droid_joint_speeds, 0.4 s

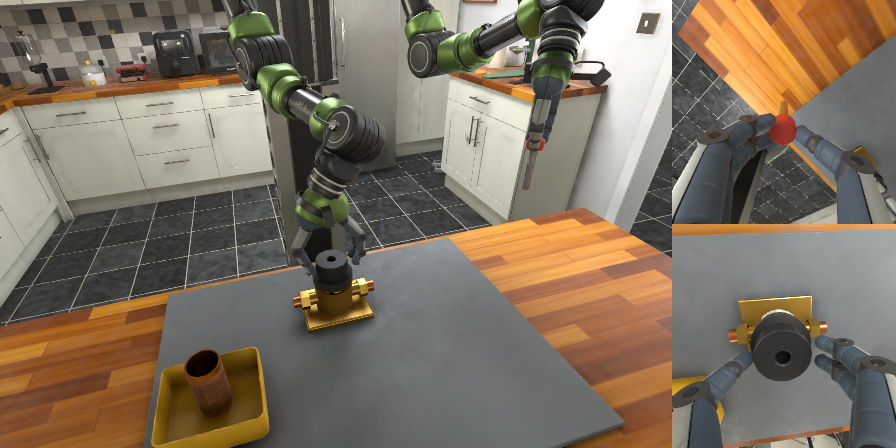R joints -14 35 50 -33 -94 -75, 649 -134 129, 0 9 -100, 3 100 9, 67, tips 0 -43 146, 12 41 147, -12 41 147. L joints 11 28 89 32 -95 128, 646 280 294, -3 4 -100, 65 -76 -5, 19, tips 0 19 145, 12 -17 146, -12 -17 146. Torso joints 833. Base. Camera 1186 -278 551, -82 24 -53, 31 95 -5

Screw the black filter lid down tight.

[0.06, -0.33, 0.53, 0.34, 0.96, -1.94, 0.47, 0.000, 0.000, 0.000, 0.000, 0.000, 0.000, 0.000, 0.000, 0.000, 0.00, 0.00, 0.00, 0.00, 0.00, 0.00, 0.96, 0.000, 0.000, 0.000, 0.000, 0.000, 0.000, 0.000, 0.000, 0.000, 0.000, 0.000, 0.000, 0.000]
